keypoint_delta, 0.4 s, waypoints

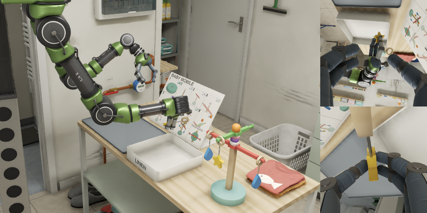R 70 833 1688, -17 90 40, 6 42 -91, 8, tips 0 -14 145, 12 10 146, -12 11 147. L -40 672 1873, 25 73 -64, 88 10 46, 43, tips 0 30 145, 12 -30 147, -12 -30 147. Base. Camera 964, 1 40 92, 100 -3 0

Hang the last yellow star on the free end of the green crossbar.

R563471445584527433573511444t500508497i500494498m500494498 L525373522514494506509515516t500501500i500500500m500500500 B500500500
